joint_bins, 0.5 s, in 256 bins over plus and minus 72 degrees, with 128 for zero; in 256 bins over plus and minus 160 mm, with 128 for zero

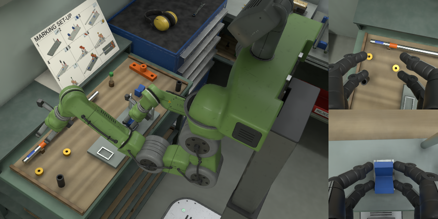R joints -28 -14 27 98 134 110 -99, 472 -40 60, 40 0 -92, 0 -100 0, 32, tips 18 -23 146, 18 24 146, -18 23 146, -18 -23 146. L joints 10 -12 80 55 144 112 -127, 611 292 250, 49 8 -87, 17 -99 1, 54, tips 18 35 147, 18 -35 147, -18 -35 147, -18 35 147. Torso joints 807. Base. Camera -72 826 1315, 27 -60 -75, -86 -50 10

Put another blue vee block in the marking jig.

129 126 142 131 116 151 113 110 128 123 128 128 133 128 128 134 128 128 123 128 128 128 128 128 128 128 128 110 128 128 128 128 128 128 128 128 128 128 128 128 128 128 128 128
